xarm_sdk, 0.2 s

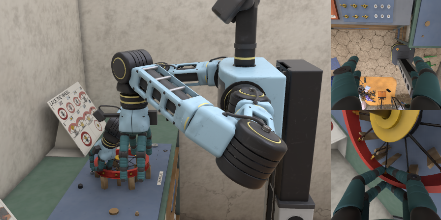R 570 -122 88, 47 -29 -84, -56 63 -53, 0, tips 19 -8 130, 19 8 130, -19 6 129, -19 -6 129. L 331 341 334, 0 0 -100, 0 -100 0, 112, tips 19 66 131, 19 -66 131, -19 -66 131, -19 66 131. Base. Camera 202 1058 683, 8 -95 -30, -100 -8 -2
right.set_servo_cartesian([569.8, -122.2, 87.9, -147.4, 7.4, -133.4])
right.set_gripper_position(0)
right.move_thumb(18.7, -8.1, 129.8)
right.move_index(18.6, 7.9, 129.6)
right.move_middle(-18.6, 5.9, 129.3)
right.move_ring(-18.6, -5.8, 129.1)
left.set_servo_cartesian([331.3, 340.8, 333.9, -180.0, 0.1, 0.0])
left.set_gripper_position(850)
left.move_thumb(18.6, 66.1, 131.0)
left.move_index(18.6, -66.1, 131.0)
left.move_middle(-18.6, -66.1, 131.0)
left.move_ring(-18.6, 66.1, 131.0)
base.move(0.0, 0.0, 0.0)

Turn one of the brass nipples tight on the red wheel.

right.set_servo_cartesian([569.7, -122.1, 88.0, -147.3, 7.3, -133.4])
right.set_gripper_position(21)
right.move_thumb(18.7, -10.2, 129.9)
right.move_index(18.6, 9.7, 129.6)
right.move_middle(-18.6, 7.9, 129.3)
right.move_ring(-18.6, -7.8, 129.1)
left.set_servo_cartesian([331.3, 340.7, 333.9, -180.0, 0.1, 0.0])
